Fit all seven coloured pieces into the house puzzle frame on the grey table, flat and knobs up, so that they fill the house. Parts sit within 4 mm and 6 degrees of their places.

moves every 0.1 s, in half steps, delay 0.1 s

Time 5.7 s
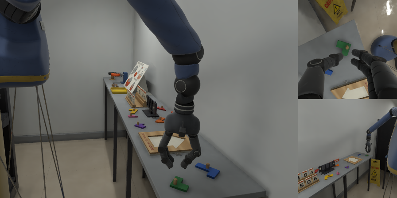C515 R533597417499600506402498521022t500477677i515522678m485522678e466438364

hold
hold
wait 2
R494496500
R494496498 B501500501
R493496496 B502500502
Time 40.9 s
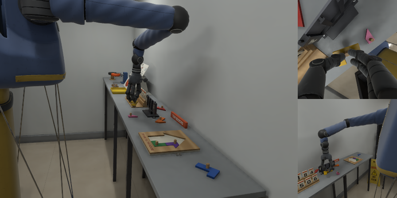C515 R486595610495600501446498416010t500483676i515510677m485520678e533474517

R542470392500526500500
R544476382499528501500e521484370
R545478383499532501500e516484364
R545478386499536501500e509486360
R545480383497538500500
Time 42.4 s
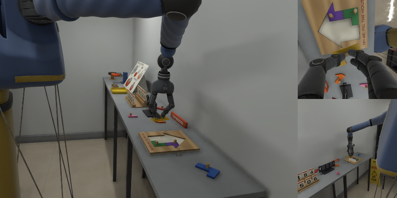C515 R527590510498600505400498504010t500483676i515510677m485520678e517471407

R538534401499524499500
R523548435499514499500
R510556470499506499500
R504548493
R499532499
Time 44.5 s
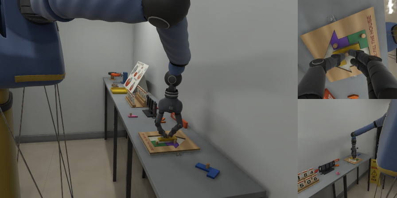C515 R532605497498600505401498513010t500483676i515510677m485520678e510477397

R497502500
R497504500500500500500
R496506501
R496506501
R496506499
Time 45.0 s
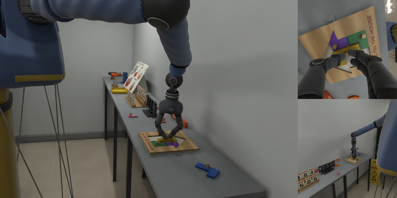C515 R532607497497600506401496514010t500483676i515510677m485520678e511478397

R497504497
R497504497
R499504499
R497502500
hold
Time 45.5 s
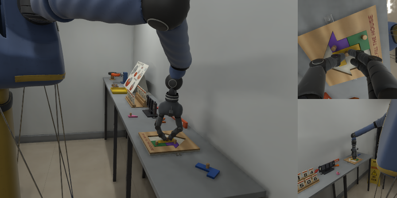C515 R532609497497600506401496514009t500483676i515511677m485520678e510478397

Rt500502501i500496499
Rt500503501i500497500
hold
Rt500503501
Rt500497501i500503500
Rt500496500
Rt500497499
Rt500497499i500503500
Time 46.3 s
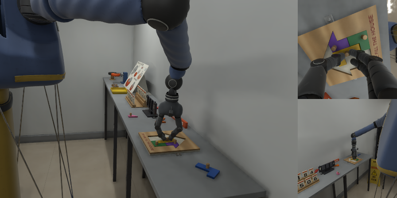C515 R532609497497600506401497514012t500482677i515513678m485520678e510478397

Rt500497499
Rt500496500i500503500
Rt500496500i500503499
Rt500496501
Rt500497502i500503500
Rt500501501i500504500
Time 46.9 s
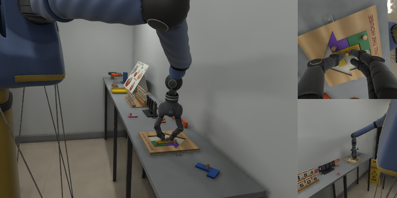C515 R532609497497600506401497514019t500478677i515518677m485520678e510478397

Rt500503501
Rt500503501i500502500
Rt500503501
hold
Rt500501499
Rt500499499
Rt500497499
R497494500t500495499i500501501m500502500e500494500
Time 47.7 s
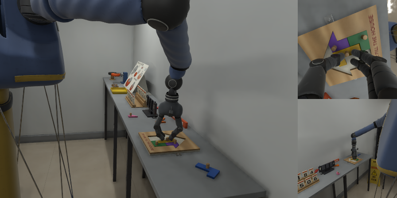C515 R532609497497600506401497514017t500481677i515521677m485520678e510478397

R499468499500498500500t500495500e496482493
R503440492500496500500t500497500
R523438461500488500500
R545454428500476500500
R558474410500468500500
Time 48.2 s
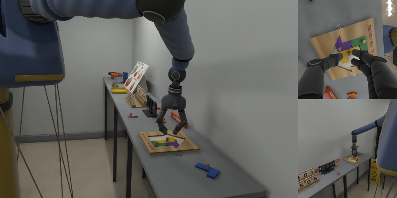C515 R539597485497600506400497500023t500476677i515522678m485522678e504474389

R562488403500464500500
R565494403499462499500
R562496403499462499500e474494470
R561496405500464497500e476492473
R556496412500466497500
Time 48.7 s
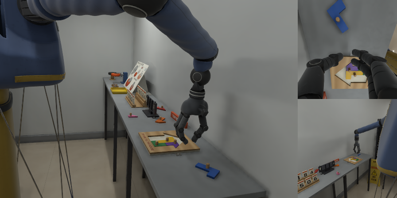C515 R556596461496600505405497469023t500476677i515522678m485522678e495472379

R546496421499472499500
R538498438499482499500
R529498455497488497500
R519496471499492499500
R507494487
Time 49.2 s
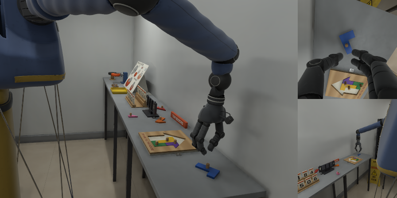C515 R566596445495600504412498453023t500476677i515522678m485522678e492472376

R500496497
hold
hold
hold
R499530501t500502500i500499500m500499500
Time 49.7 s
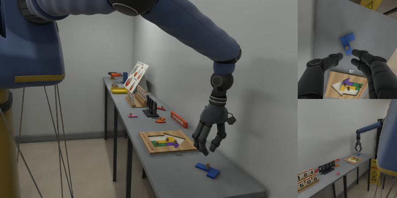C515 R566596444495600504412498453023t500476677i515522678m485522678e492472376

R500562500t500505499i500496499m500497499
R500562500t500501500i500499500m500499500
R499544499500500497500t500503499i500497499m500497499
R496522501t500499501i500501501m500500501
R494506500
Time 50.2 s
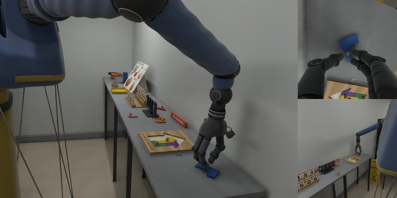C515 R567610444496600504412498453017t500480676i515519678m485520677e495476379

hold
Rt500499500
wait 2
Rt500504500i500496500
hold
Rt500504500i500496500
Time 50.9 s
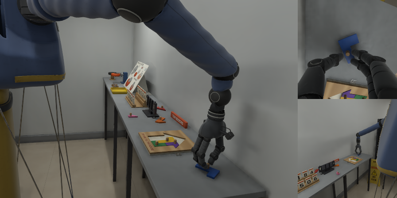C515 R567610444496600504412498453018t500480677i515519679m485520678e495476379

Rt500503500i500495499
Ri500495499
Ri500495499
Rt500501500i500495499
Ri500495499
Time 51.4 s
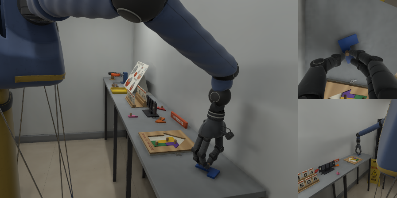C515 R567610444496600504412498453011t500483677i515513678m485520678e495476379

Rt500502500i500495499
Rt500503499i500494498
Rt500504499i500494498
Rt500505498
R497494500t500506497i500494497
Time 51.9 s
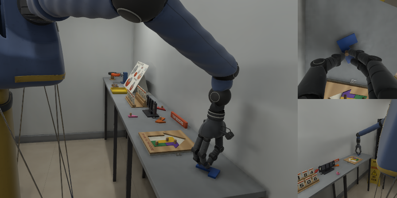C515 R567610444496600504412498453010t500483677i515511678m485520678e495476379

R497488500
R497480500
R497462503
R497444503e497486494
R497440500
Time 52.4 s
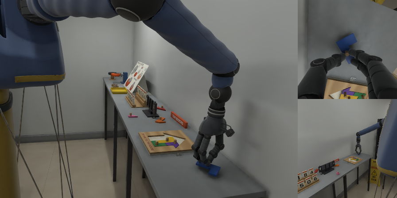C515 R567603444496600504412499453009t500485676i515512678m485520678e493474377

R499444501
R496466501
hold
hold
hold
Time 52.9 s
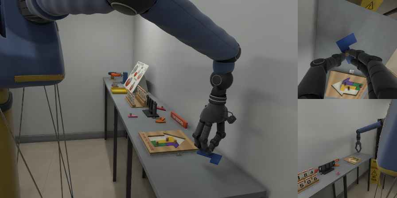C515 R567596444496600504412499453009t500485676i515512678m485520678e492472376

R476490532499528501500
R451482562499558501500
R444484569497570500500
R448490564499574501500
R453494560500576503500e511498509
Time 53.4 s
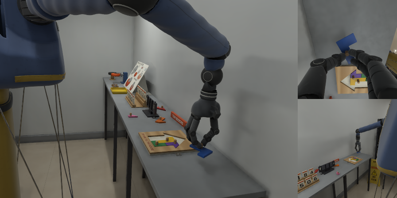C515 R558593456498600504400498493009t500485676i515512678m485520678e492473376

R455494557500576503500e513496510
R457494553500574503500
R457494553500574503500
R458492552500574503500
R457492553500576503500
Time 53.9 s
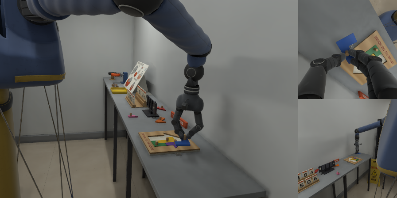C515 R546593471499600505421496561009t500485676i515512678m485520678e496473380

R458494555500576503500e518498516
R455494555501574501500
R457494556501572501500
R454496556501572501500
R451502562501572501500
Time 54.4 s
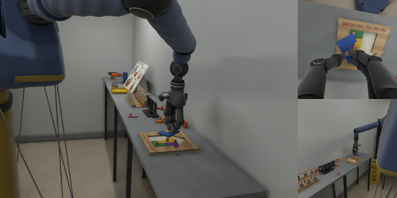C515 R535592487501600506480495598009t500485676i515512678m485520678e502473386

R447512566501570501500e533508537
R458530552501550501500e529510533
R474550531501526501500e519520526
R486550514503510500500e507520510
R493538504
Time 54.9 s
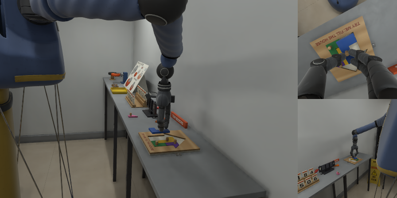C515 R525602500503600506526494596009t500485676i515512678m485520678e510477395

R497518500
R497506500
hold
hold
R499498501
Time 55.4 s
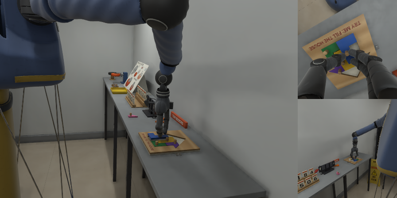C515 R525605500503600506525493596009t500485676i515512678m485520678e510478396

hold
hold
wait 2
R497498500500502500500
R497500500499504501500
R497502500
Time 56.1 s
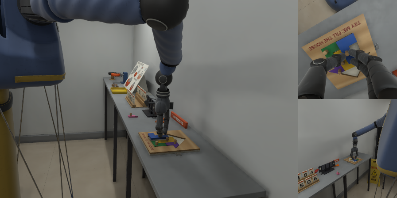C515 R525606500503600506527493596009t500485676i515512678m485520678e510479396

R499502501
R497504500
R497506500
R497506500
R496504499
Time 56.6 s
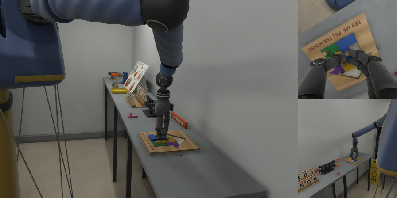C515 R525608500503600506527494596009t500485676i515512678m485520678e510479396

R496504499
R497504500
hold
Rt500499501i500495499
Rt500498502
hold
